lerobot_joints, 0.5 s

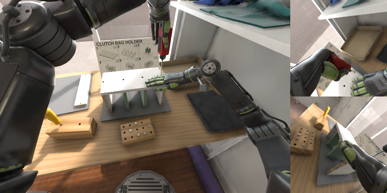R joints 52 39 -38 101 90 -74 -32, 479 -102 137, 7 22 -97, 23 95 23, 30, tips 55 104 74, 27 144 97, 4 155 100, -18 145 97, -40 123 85. L joints 115 1 -88 57 85 -77 47, 582 -76 342, 0 -4 -100, -98 21 -1, 29, tips 34 -25 122, 18 -74 125, 3 -66 123, -12 -63 121, -27 -68 109. Torso joints 358. Base. Head 0 47. Camera 96 -1 526, 68 0 -73, 0 -100 0
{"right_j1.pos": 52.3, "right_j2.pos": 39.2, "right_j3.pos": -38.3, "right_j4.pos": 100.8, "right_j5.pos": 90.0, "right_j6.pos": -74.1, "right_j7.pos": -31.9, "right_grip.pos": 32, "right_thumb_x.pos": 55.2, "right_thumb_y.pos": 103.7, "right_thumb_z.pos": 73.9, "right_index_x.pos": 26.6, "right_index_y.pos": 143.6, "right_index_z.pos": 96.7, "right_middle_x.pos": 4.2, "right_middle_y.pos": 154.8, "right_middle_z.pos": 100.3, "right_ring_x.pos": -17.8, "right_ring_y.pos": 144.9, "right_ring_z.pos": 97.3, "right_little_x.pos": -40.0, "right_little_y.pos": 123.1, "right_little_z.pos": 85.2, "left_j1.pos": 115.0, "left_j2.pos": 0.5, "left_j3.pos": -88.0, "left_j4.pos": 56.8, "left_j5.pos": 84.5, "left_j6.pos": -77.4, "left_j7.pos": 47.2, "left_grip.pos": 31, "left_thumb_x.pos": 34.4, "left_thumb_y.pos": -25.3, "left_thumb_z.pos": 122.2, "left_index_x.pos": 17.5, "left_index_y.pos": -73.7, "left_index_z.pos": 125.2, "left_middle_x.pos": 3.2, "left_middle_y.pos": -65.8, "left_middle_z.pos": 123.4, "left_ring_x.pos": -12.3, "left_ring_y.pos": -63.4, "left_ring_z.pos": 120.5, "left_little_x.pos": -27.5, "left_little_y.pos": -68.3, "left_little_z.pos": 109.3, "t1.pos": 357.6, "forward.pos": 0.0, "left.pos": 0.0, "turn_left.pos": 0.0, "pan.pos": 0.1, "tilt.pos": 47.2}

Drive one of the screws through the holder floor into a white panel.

{"right_j1.pos": 54.2, "right_j2.pos": 38.0, "right_j3.pos": -42.0, "right_j4.pos": 99.2, "right_j5.pos": 87.2, "right_j6.pos": -78.1, "right_j7.pos": -30.5, "right_grip.pos": 16, "right_thumb_x.pos": 55.3, "right_thumb_y.pos": 103.7, "right_thumb_z.pos": 73.9, "right_index_x.pos": 26.1, "right_index_y.pos": 134.3, "right_index_z.pos": 106.2, "right_middle_x.pos": 6.3, "right_middle_y.pos": 125.0, "right_middle_z.pos": 124.0, "right_ring_x.pos": -17.6, "right_ring_y.pos": 140.3, "right_ring_z.pos": 102.1, "right_little_x.pos": -39.9, "right_little_y.pos": 123.1, "right_little_z.pos": 85.2, "left_j1.pos": 113.6, "left_j2.pos": 0.8, "left_j3.pos": -88.4, "left_j4.pos": 57.6, "left_j5.pos": 84.3, "left_j6.pos": -76.6, "left_j7.pos": 46.3, "left_grip.pos": 14, "left_thumb_x.pos": 21.9, "left_thumb_y.pos": -67.1, "left_thumb_z.pos": 104.1, "left_index_x.pos": 20.3, "left_index_y.pos": -45.9, "left_index_z.pos": 117.6, "left_middle_x.pos": 4.1, "left_middle_y.pos": -57.3, "left_middle_z.pos": 120.1, "left_ring_x.pos": -12.3, "left_ring_y.pos": -65.0, "left_ring_z.pos": 121.6, "left_little_x.pos": -27.4, "left_little_y.pos": -68.2, "left_little_z.pos": 109.2, "t1.pos": 356.7, "forward.pos": 0.0, "left.pos": 0.0, "turn_left.pos": 0.0, "pan.pos": -0.1, "tilt.pos": 47.1}
